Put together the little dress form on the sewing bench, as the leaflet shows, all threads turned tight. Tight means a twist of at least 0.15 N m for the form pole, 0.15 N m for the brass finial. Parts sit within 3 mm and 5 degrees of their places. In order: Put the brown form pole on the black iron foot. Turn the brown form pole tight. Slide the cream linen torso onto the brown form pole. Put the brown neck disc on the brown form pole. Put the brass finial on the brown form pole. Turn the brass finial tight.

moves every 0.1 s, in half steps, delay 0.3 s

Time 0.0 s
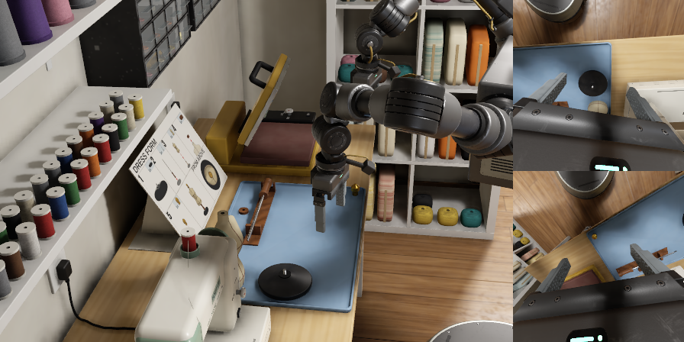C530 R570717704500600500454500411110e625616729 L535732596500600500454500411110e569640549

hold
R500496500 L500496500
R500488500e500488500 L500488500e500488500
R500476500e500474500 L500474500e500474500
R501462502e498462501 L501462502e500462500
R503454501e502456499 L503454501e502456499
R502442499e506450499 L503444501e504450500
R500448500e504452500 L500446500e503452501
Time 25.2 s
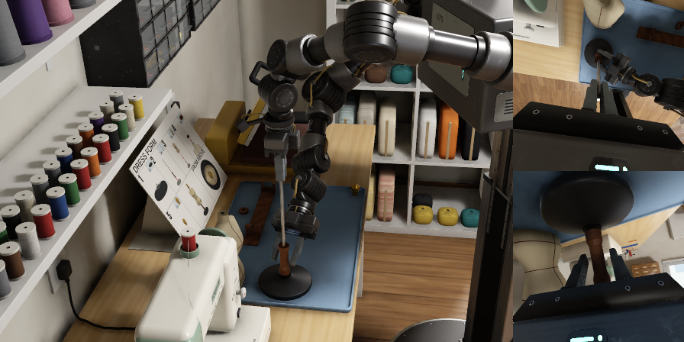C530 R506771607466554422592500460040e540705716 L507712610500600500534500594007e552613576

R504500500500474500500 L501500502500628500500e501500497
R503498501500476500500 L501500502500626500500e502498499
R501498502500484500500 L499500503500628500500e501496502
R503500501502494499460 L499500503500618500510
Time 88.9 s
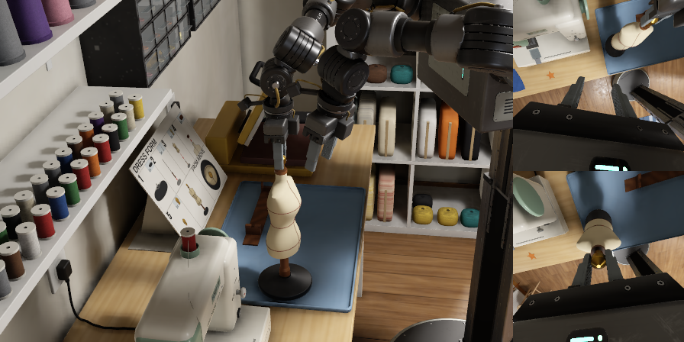C530 R507703610500600500533500595024e540621662 L525677564479597515560500580050e593601522

R502500499500628500500e500502500
R502500499500628500500e500500500
R500500500500628500500e500500500
R500500500500626500500e500500500
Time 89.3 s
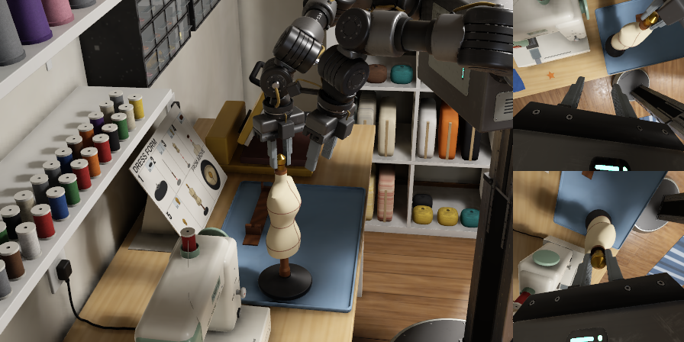C530 R507703610500600500594500534024e540622662 L525677564479597515560500580050e593601522

R500500500500626500500e500502500
R500500500500628500500e501504497
R500500500500602500510
R500500500500554500500e500502500
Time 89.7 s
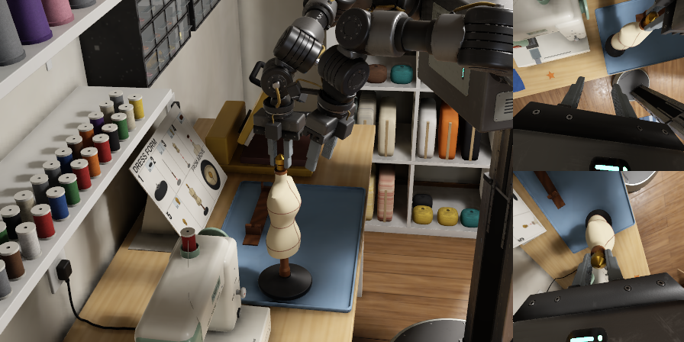C530 R507703610500600500586500448024e540622662 L525677564479597515560500580050e593601522

hold
hold
R500500500500472500500
R500500500500426500500
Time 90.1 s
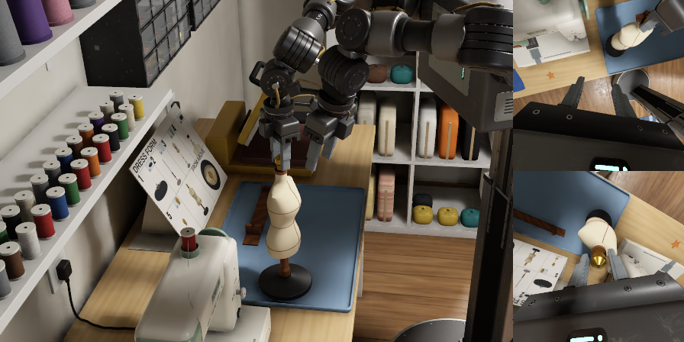C530 R507703610500600500543500410034e540623662 L525677564479597515560500580050e593601522

R500500500500388500500
R501500502500374500500
R501500502500374500500
R501498502500374500500e504482502
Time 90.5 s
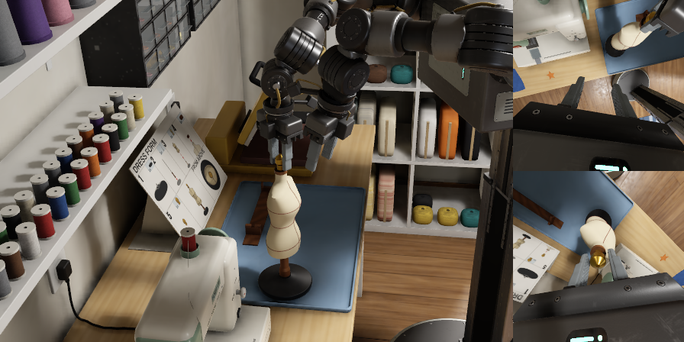C530 R507703610500600500578500437034e541620662 L525677564479597515560500580050e593601522

R500498500500372500500e501494502
R500498500500372500500e499498503
R500500500500372500500e499498503
R500500500500374500500e499500503
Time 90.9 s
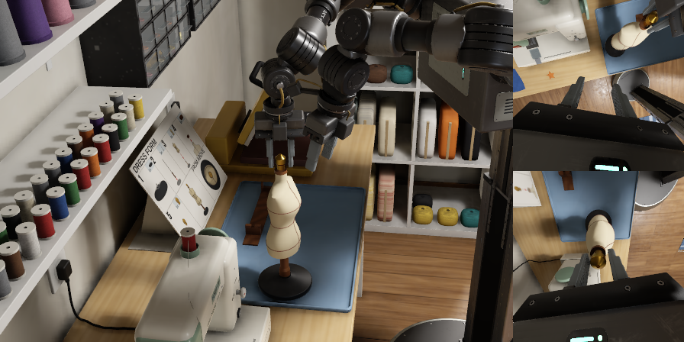C530 R507703610500600500600500510034e541617663 L525676564479597515560500580050e593601522

R500500500500374500500e500502500
R500500500500372500500e501498502
R500500500500372500500e500500500
R501500502500372500500e500500500
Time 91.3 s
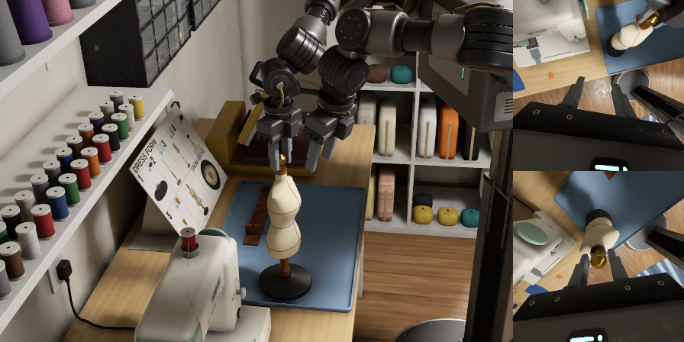C530 R507703610500600500554500584034e541616663 L525677564479597515560500580050e593601522

R500500500500372500500e500502500
R498498501500374500500e502498499
R500500500500374500500e500500500
R501500502500372500500e500500500
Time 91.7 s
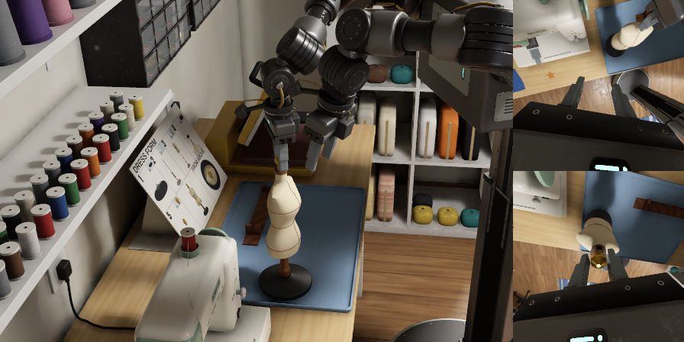C530 R507703610500600500468500595034e541616663 L525677564479597515560500580050e593601522

R503500501500372500500e500500500
R500498500500372500500e502498499
R500500500500374500500e502500499
R500500500500372500500e500502500
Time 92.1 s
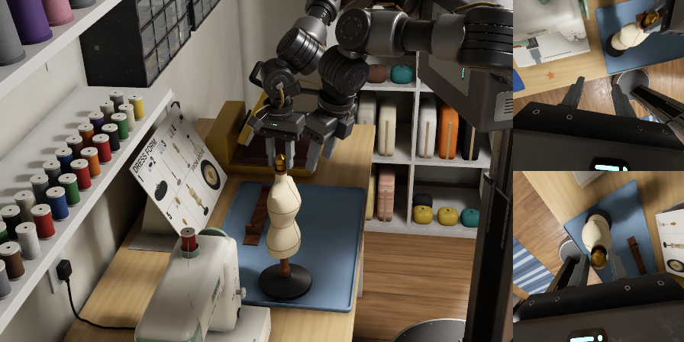C530 R507703610500600500406500534034e542616662 L525677564479597515560500580050e593601522

R500500500500372500500e500500500
R500498500500372500500e502494499
R501500502500400500500
R501500502500446500500
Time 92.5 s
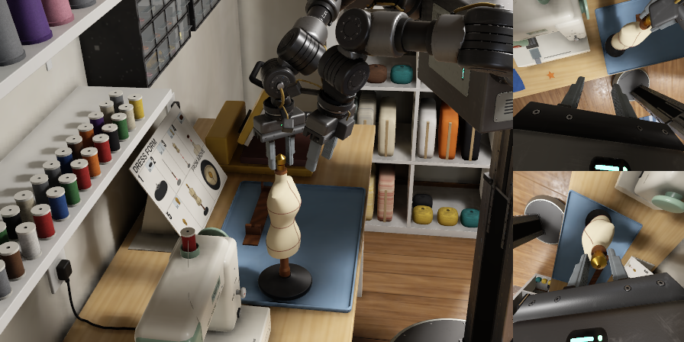C530 R507703610500600500415500448034e542616662 L525677564479597515560500580050e593601522

hold
hold
R500500500500500500466
hold
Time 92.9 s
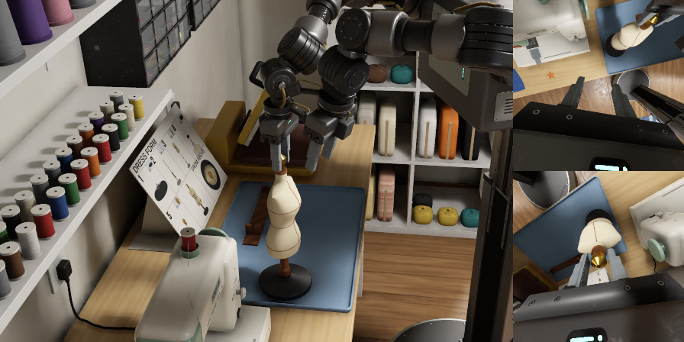C530 R507703610500600500456500410034e542615662 L525677564479597515560500580050e593601522

hold
hold
R500498500500510500500
R500498500500550500500
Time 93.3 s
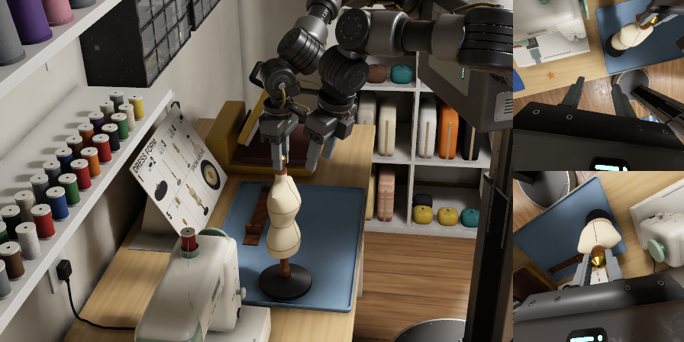C530 R507703610500600500457500410024e542615662 L525677564479597515560500580050e593601522

R500498500500596500500
R500498500499622498500
R500498500500628500500
R501500502500628500500
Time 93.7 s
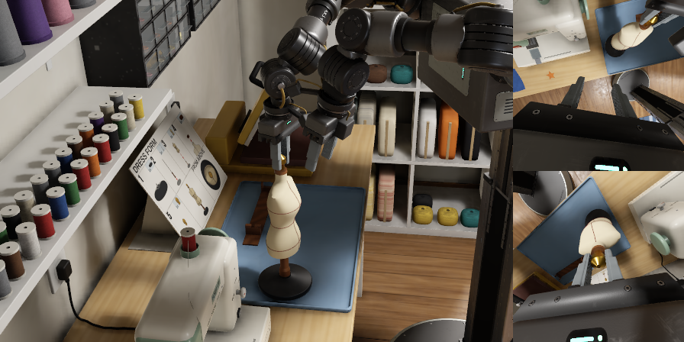C530 R507703610500600500438500422024e542615662 L525677564479597515560500580050e593601522

R501500502500626500500e496518498
R501500502500628500500e498504501
R500500500500626500500e500500500
R501500502500628500500e498500504
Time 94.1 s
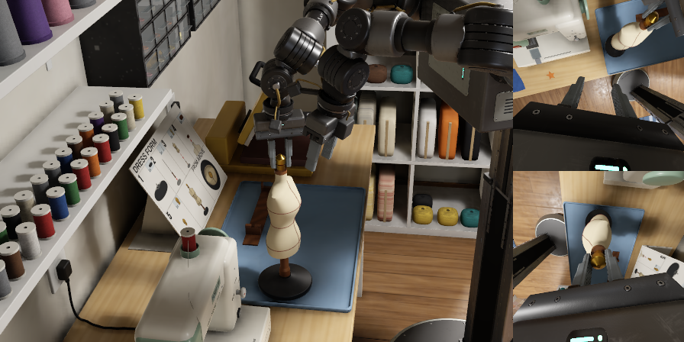C530 R507703610500600500400500500024e541621662 L525677564479597515560500580050e593601522

R501500502500626500500e498500504
R500500500500628500500e499500503
R502500499500628500500e502498499
R502500499500628500500e499498503
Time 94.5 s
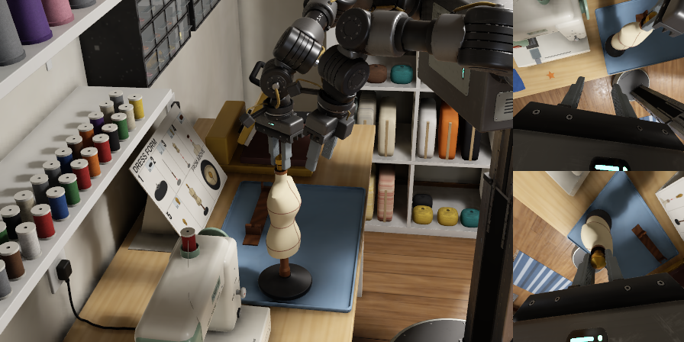C530 R507703610500600500437500578024e540622662 L525677564479597515560500580050e593601522

R500500500500628500500e498500504
R500500500500626500500e498502504
R500500500500626500500e500502500
R500500500500628500500e500502500
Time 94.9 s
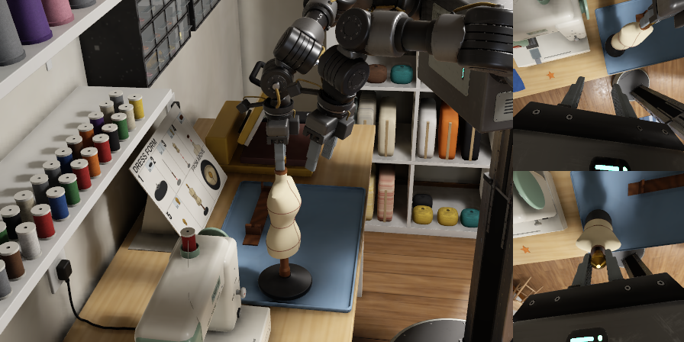C530 R507703610500600500522500598024e540622662 L525676564479597515560500580050e593601522

R500500500500630500500e500500500
R500500500500626500500e500500500
R500500500500626500500e500500500
R500500500500628500500e500500500
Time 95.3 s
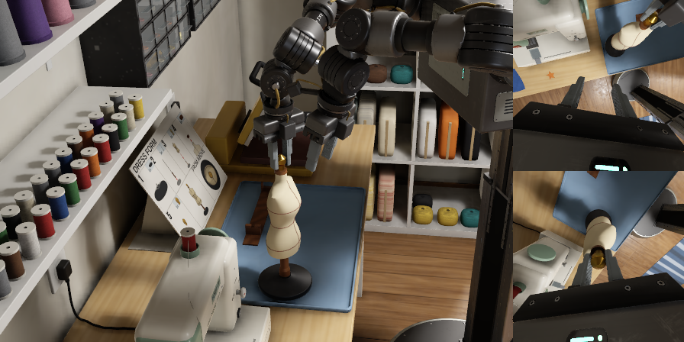C530 R507703610500600500590500544024e540622662 L525677564479597515560500580050e593601522

R500500500500628500500e500500500
R500500500500628500500e500502500
R500500500500620500510
R500500500500578500500
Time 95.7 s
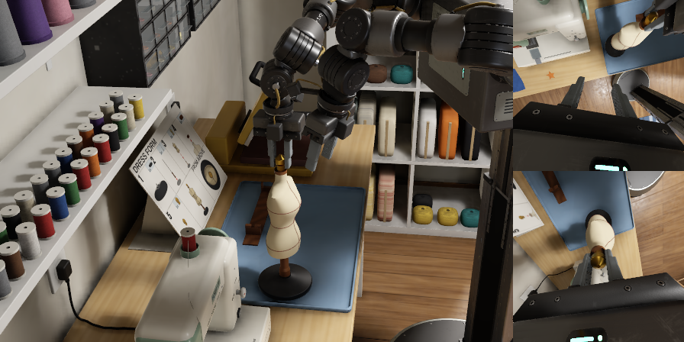C530 R507703610500600500591500457024e540622662 L525676564479597515560500580050e593601522

R500500500500532500500
hold
R501500502500492500500
R501498502500450500500
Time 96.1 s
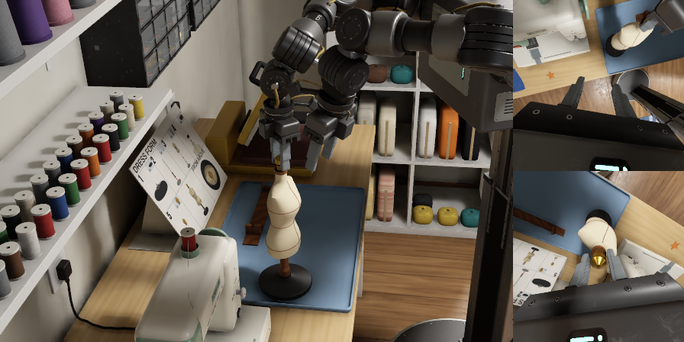C530 R507703610500600500543500410034e540624661 L525677564479597515560500580050e593601522

R500498500500404500500e505472504
R500498500500378500500
R501500502500374500500
R501500502500374500500
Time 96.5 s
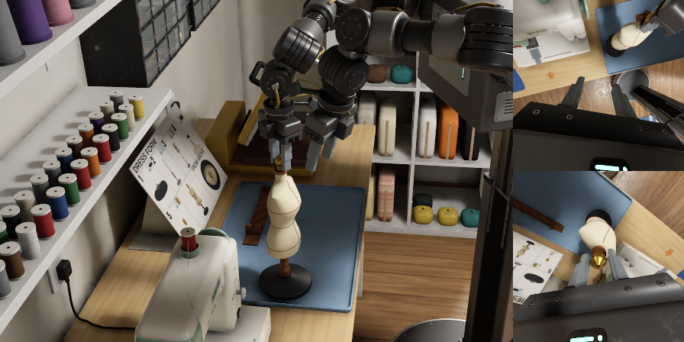C530 R507703610500600500562500422034e540623662 L525677564479597515560500580050e593601522

R500500500500374500500e503484505
R500500500500374500500e499496503
R498500501500374500500e498502504
R500500500500374500500e499500503
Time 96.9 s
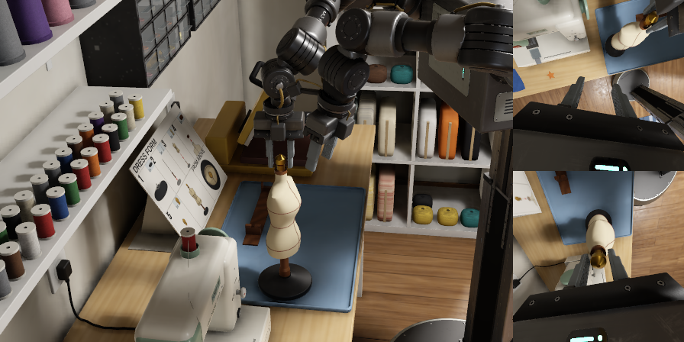C530 R507704610500600500599500511034e542617663 L525676564479597515560500580050e593601522

R500500500500374500500e502498499
R500498500500374500500e502498499
R501498502500374500500e498502501
R501500502500372500500e500500500
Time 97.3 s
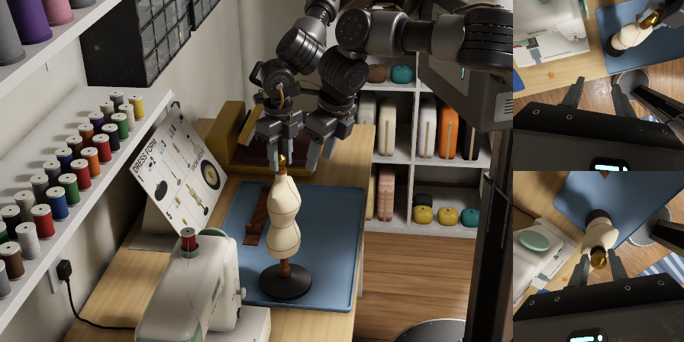C530 R507704610500600500554500584034e541617663 L525677564479597515560500580050e593601522

R500500500500374500500e500502500
R500500500500372500500e502500499
R500500500500372500500e500500500
R501500502500372500500e500500500
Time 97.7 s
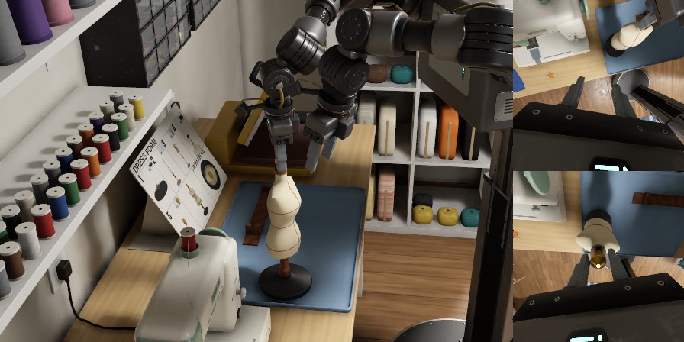C530 R507704610500600500468500595034e542617662 L525677564479597515560500580050e593601522

R500498500500374500500e500500500
R500498500500374500500e501498502
R500500500500372500500e500502500
R501500502500372500500e500500500
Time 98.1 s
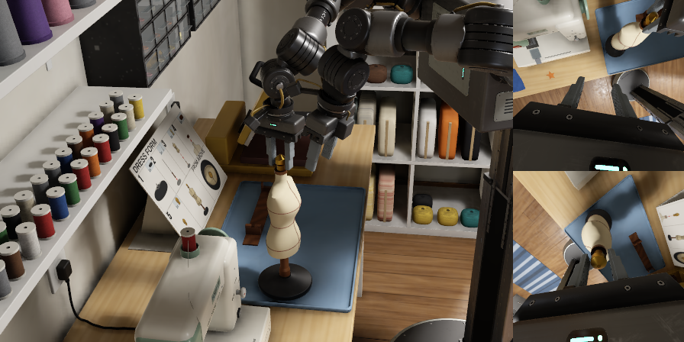C530 R507704610500600500411500545034e542617662 L525677564479597515560500580050e593601522

R500500500500374500500e500498500
R498500501500372500500e502496499
R500500500500382500466
R501500502500422500500
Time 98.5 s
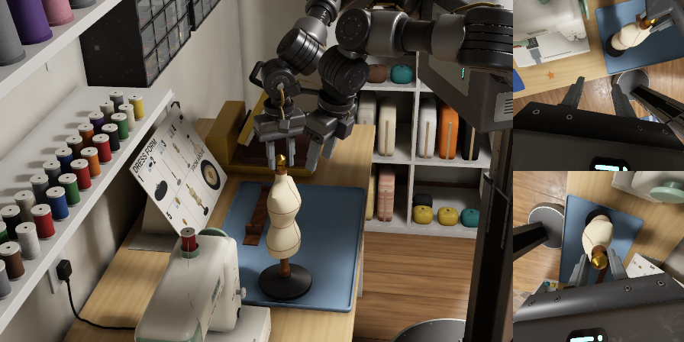C530 R507703610500600500415500448034e542616662 L525677564479597515560500580050e593601522

R501498502500468500500
hold
R500500500500508500500
R500500500500550500500
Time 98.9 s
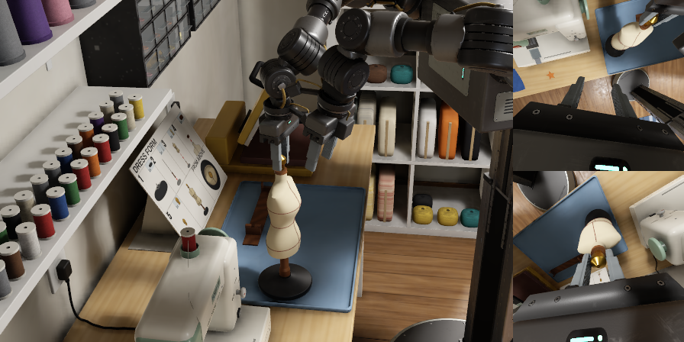C530 R507704610500600500455500410025e542615662 L525677564479597515560500580050e593601522

R500500500500596500500
R500500500499624498500
R500500500499626498500
R501500502500626500500
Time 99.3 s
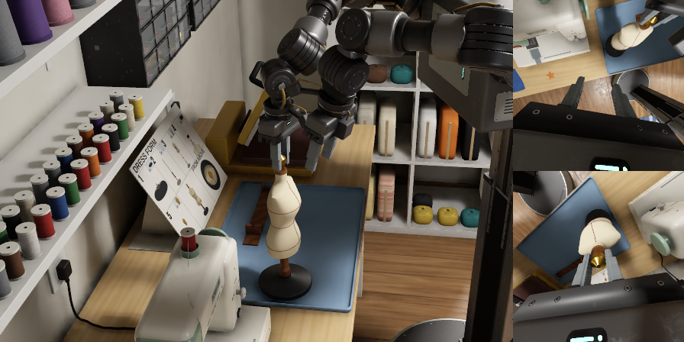C530 R507704610500600500438500422024e542615662 L525677564479597515560500580050e593601522

R501500502500628500500
R501500502500626500500e497510499
R500500500500626500500e502498499
R501500502500626500500e502496499
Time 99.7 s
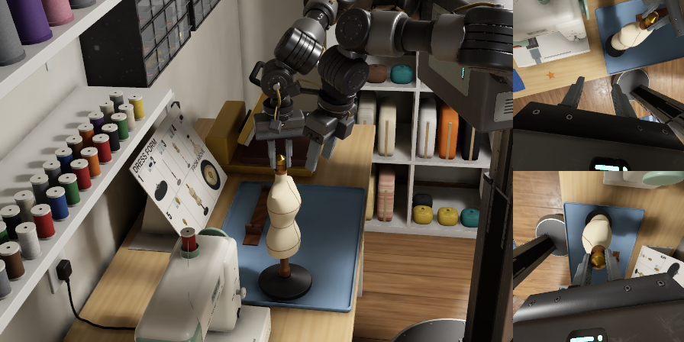C530 R507704610500600500400500500024e540621662 L525677564479597515560500580050e593601522

R503500501500628500500e500500500
R500500500500626500500e500500500
R500500500500628500500e500500500
R500500500500628500500e499498503
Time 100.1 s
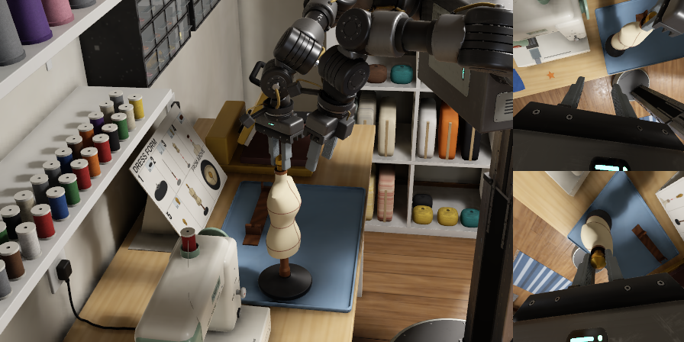C530 R507704610500600500437500578024e540622662 L526677564479597515560500580050e593601522

R501500502500628500500e498502501
R500500500500626500500e500500500
R500500500500628500500e499498503
R502500499500628500500e499500503
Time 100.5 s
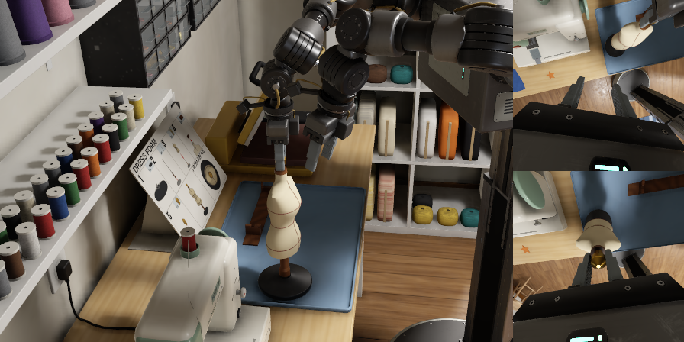C530 R507704610500600500521500598024e540622662 L525676564479597515560500580050e593601522

R500500500500628500500e500502500
R500500500500628500500e500502500
R500500500500628500500e499498503
R500500500500626500500e499498503
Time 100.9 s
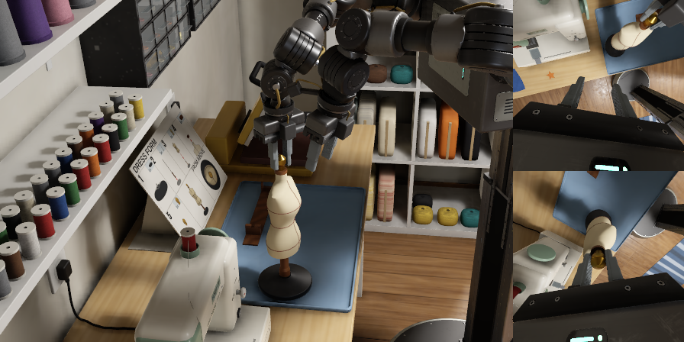C530 R507704610500600500590500544024e540622662 L525677564479597515560500580050e593601522

R500500500500628500500e500502500
R500500500500628500500e501504497
R500500500500624500500
R500500500500598500500
